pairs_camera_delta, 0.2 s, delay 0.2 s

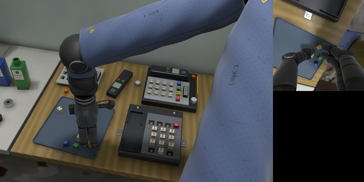R -157 148 891, -6 70 71, 14 71 -69, 17, tips 0 -21 176, 15 19 178, -15 19 178. Base. Camera 806, 6 -70 -71

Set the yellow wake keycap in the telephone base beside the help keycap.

position x=-1 y=+13 z=+20 rotation rx=-0.1 ry=+0.3 rz=+0.4 grip=+1 thumb thumb_x=+0 thumb_y=+0 thumb_z=+0 index index_x=+0 index_y=+0 index_z=+0 middle middle_x=+0 middle_y=+1 middle_z=+1 | base forward=+0 left=+0 turn_left=+0.0
